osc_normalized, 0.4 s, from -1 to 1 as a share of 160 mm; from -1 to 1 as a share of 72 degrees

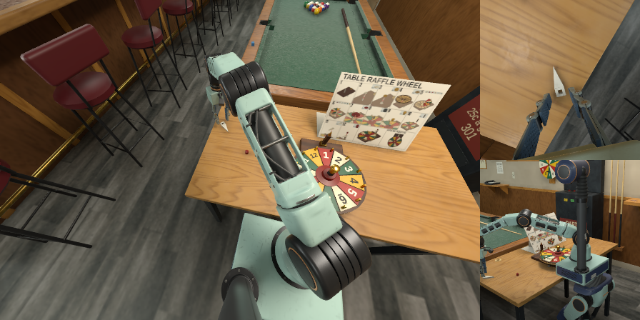R 575 392 47, 0 -1 -100, -68 73 -1, 44. Base. Camera -14 151 660, 50 12 -86, 24 -97 0

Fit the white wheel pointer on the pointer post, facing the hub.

[-0.008, 0.000, -0.154, 0.000, 0.000, -0.007, 0.36, 0.000, 0.000, 0.000]
